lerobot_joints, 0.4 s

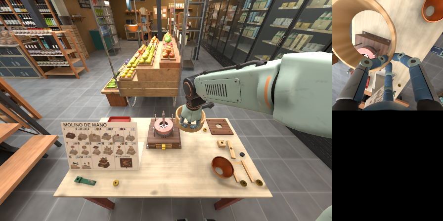R joints -16 2 106 -12 52 -144, 439 91 292, 21 -6 -98, -95 24 -22, 12, tips 0 -6 146, 14 12 148, -14 12 148. Torso joints 222. Base. Head 0 41. Camera 59 210 717, 75 0 -66, 0 -100 0
{"j1.pos": -15.8, "j2.pos": 1.9, "j3.pos": 106.2, "j4.pos": -11.7, "j5.pos": 52.2, "j6.pos": -144.2, "grip.pos": 8, "thumb_x.pos": 0.0, "thumb_y.pos": -5.9, "thumb_z.pos": 146.3, "index_x.pos": 13.6, "index_y.pos": 11.6, "index_z.pos": 148.0, "middle_x.pos": -13.6, "middle_y.pos": 11.6, "middle_z.pos": 148.0, "t1.pos": 221.6, "forward.pos": 0.0, "left.pos": 0.0, "turn_left.pos": 0.0, "pan.pos": -0.1, "tilt.pos": 41.4}

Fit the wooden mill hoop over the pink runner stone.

{"j1.pos": -23.2, "j2.pos": 8.0, "j3.pos": 89.3, "j4.pos": -10.7, "j5.pos": 63.7, "j6.pos": -148.5, "grip.pos": 0, "thumb_x.pos": 0.0, "thumb_y.pos": 13.9, "thumb_z.pos": 134.1, "index_x.pos": 7.1, "index_y.pos": -4.8, "index_z.pos": 141.5, "middle_x.pos": -8.8, "middle_y.pos": -5.4, "middle_z.pos": 141.8, "t1.pos": 221.6, "forward.pos": 0.1, "left.pos": 0.2, "turn_left.pos": 0.0, "pan.pos": -0.1, "tilt.pos": 41.4}
